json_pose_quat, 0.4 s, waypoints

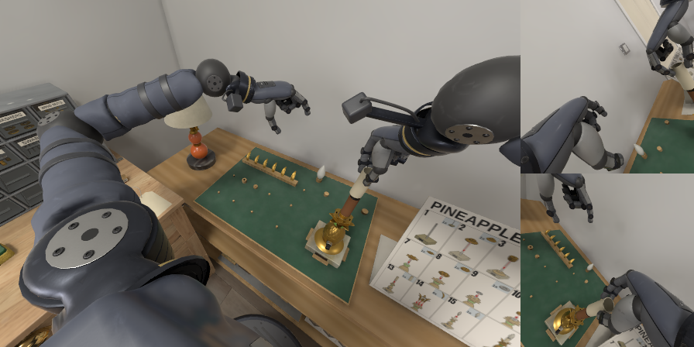R 459 47 344, 0 -1 -100, 92 38 0, 20, tips 15 29 124, 23 63 125, 6 65 125, -10 43 56, -22 42 51. L 519 269 361, 40 -30 -86, -69 52 -50, 50, tips 15 -2 124, 15 -92 126, 7 -43 74, -10 -40 66, -21 -39 59. Base. Camera 114 51 613, 55 44 -71, 63 -78 0
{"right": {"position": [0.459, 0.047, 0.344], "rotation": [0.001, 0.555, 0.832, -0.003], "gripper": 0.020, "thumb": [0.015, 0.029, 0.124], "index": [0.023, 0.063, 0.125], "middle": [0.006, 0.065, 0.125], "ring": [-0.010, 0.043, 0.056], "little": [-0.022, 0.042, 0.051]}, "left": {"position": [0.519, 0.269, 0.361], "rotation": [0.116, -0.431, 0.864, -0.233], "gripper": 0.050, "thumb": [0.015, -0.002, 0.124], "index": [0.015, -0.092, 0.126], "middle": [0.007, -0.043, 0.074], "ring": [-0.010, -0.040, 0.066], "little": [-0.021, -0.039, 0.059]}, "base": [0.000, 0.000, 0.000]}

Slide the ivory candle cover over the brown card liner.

{"right": {"position": [0.458, 0.048, 0.343], "rotation": [0.007, 0.555, 0.831, -0.005], "gripper": 0.005, "thumb": [0.016, 0.038, 0.122], "index": [0.023, 0.059, 0.124], "middle": [0.006, 0.058, 0.123], "little": [-0.021, 0.041, 0.052]}, "left": {"rotation": [0.115, -0.430, 0.865, -0.233], "gripper": 0.051, "index": [0.015, -0.091, 0.126], "ring": [-0.010, -0.041, 0.065]}}
